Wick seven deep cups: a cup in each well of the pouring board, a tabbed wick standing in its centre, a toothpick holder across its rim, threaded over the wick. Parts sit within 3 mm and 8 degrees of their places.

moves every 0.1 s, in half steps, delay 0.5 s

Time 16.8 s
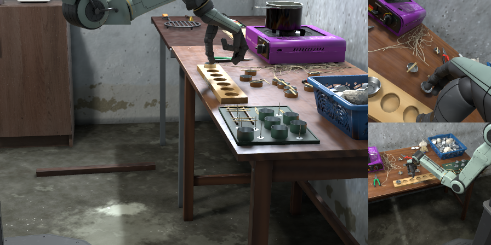C519 R532607717500600500599500514052t519520649i531592650m508591650r487548579e434561657

R530500399
R530498399500502500500
R530498399
R532500397
R530500399
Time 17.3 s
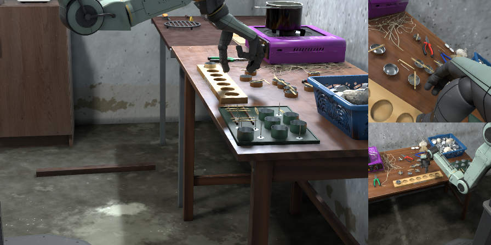C519 R541607689500600500599500512052t519520649i531592650m508591650r487548579e433563648

R530500399499502499500
R532500400
R530500399
R530500399
R529500403
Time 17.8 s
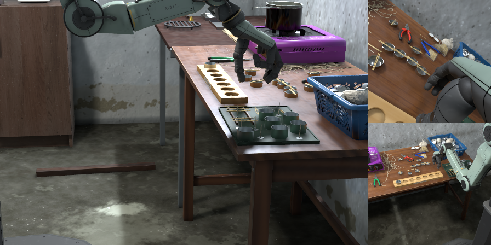C519 R550607661500600501599500512052t519520649i531592650m508591650r487548579e437563641

R527500410
R524500421497502500500
R518502435
R512506455
R509508472
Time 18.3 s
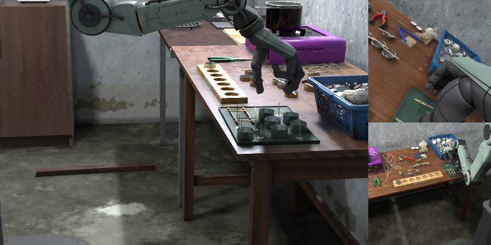C519 R559607632500600501599500511052t519520649i531592650m508591650r487548579e445560633

R505504487
hold
R500500500
hold
R500502500
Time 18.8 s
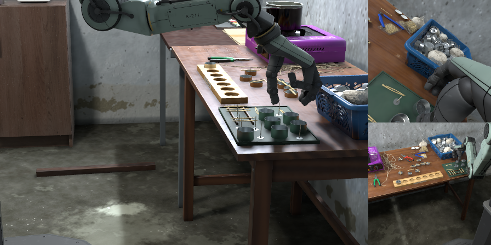C519 R565608612500600500599500510052t519520649i531592650m508591650r487548579e452556626

R500512500
R500524500
R500528500
R500526500
R499520501
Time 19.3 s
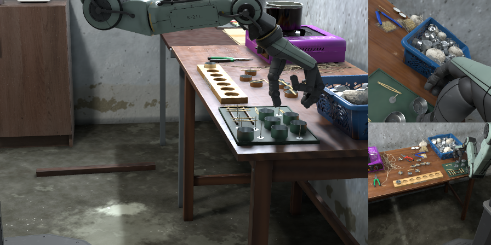C519 R566609611500600500599500510052t519520649i531592650m508591650r487548579e453556625

R500512500
hold
R500500500
Rt500502500i500497500m500498500
Rt500506500i500494500m500494500
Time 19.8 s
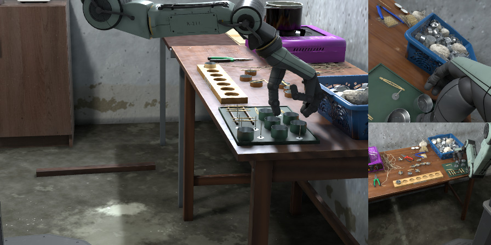C519 R566615611500600500599500510052t519520649i531592650m508591650r487548579e453556625

Ri500493500
Rt500505500i500493500m500494500
Rt500505500i500493500m500494500
Rt500505500i500493500m500494500
Rt500505500i500493500m500494500
Rt500502499i499497499m500499499
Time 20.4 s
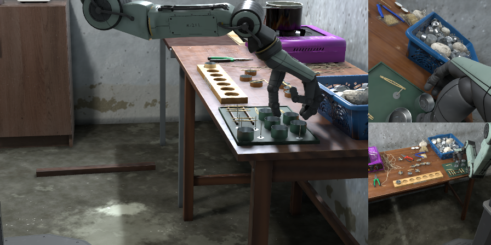C519 R566616611500600500599500510047t519522649i531589650m508589650r487548579e453556625

Rt501505499i499497499m500499499r500500498
Ri499498499r500500497
Rr500500496
hold
Rr500501497
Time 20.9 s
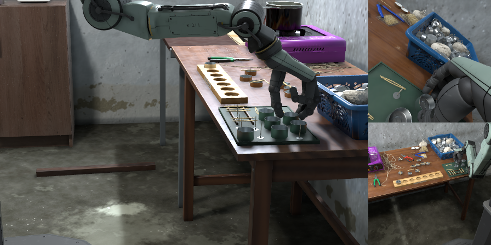C519 R566616611500600500599500510033t519528649i531579651m508581651r487548579e453556625

hold
hold
R500496500
R500490500
R500482500
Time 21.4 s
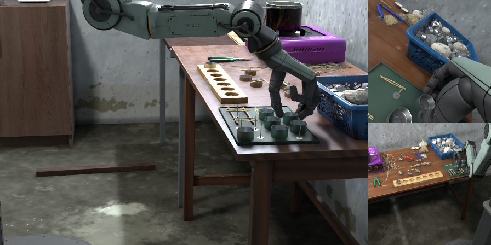C519 R566616611500600500599500510032t520528649i531579650m508581650r487548575e453556625

R499476501
R498460507
R494450517
R486456546
R474472577
R470486593
